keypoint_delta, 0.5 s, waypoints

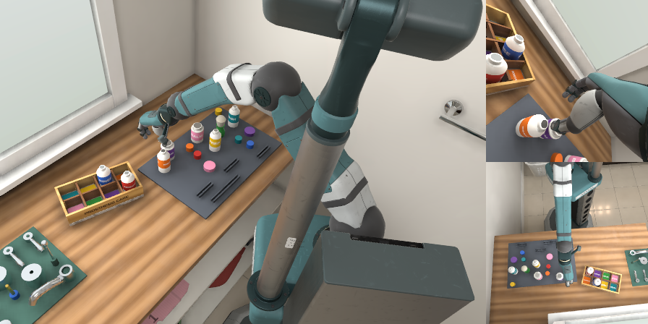R -187 890 863, 6 99 13, -86 -1 50, 54, tips 15 12 125, 24 81 126, 6 82 125. Base. Camera 1013, 8 75 66, 99 -11 0

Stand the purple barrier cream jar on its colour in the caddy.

R528526521511497508503499512t500500500i500500500m500500501 B500500500
